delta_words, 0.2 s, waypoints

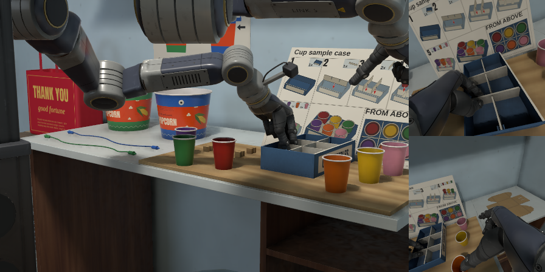R 318 88 984, -19 71 68, 96 0 26, 72, tips 15 -12 123, 15 106 124, 6 44 75, -10 40 66, -22 39 60. L 191 268 1248, 26 96 -12, -50 2 -87, 0, tips 14 -39 124, 23 -51 126, 7 -55 125, -10 -43 56, -22 -42 51. Base. Camera 319, 0 19 98, 100 1 0

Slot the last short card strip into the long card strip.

R right 0 tipaway 0 close 1t500500500i500500500m500500500r500500500l500499501 L right 1 tipaway 0t502492497i499506498m499503499r500500500l500500500 B500500500
